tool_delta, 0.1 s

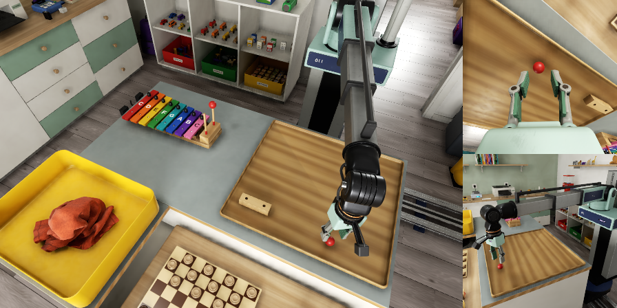R 283 745 342, 0 100 0, -99 0 -12, 41. Camera 812, 0 76 65, 100 0 0

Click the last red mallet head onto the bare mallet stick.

R500500509
